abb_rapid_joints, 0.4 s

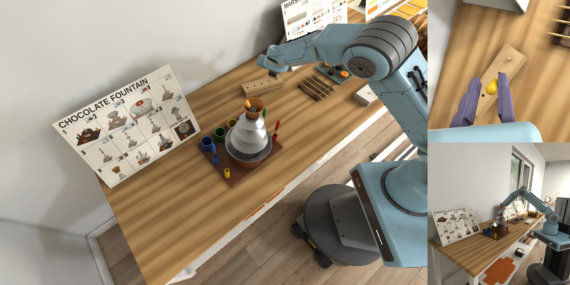R joints 31 48 -26 91 -41 33 -88, 411 -526 901, -19 -59 -78, -89 45 -12, 27. Torso joints 489. Camera 659 190 1555, 4 -50 -87, -100 4 -7
MoveAbsJ [30.7,47.8,-25.5,91.2,-40.8,33.4,-88.1], vmax, fine, tool0;
g_MoveTo 26.8;
Set_torso [489.3];

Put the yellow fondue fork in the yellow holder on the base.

MoveAbsJ [30.7,47.9,-25.5,91.0,-40.8,33.6,-88.2], vmax, fine, tool0;
g_MoveTo 0.9;
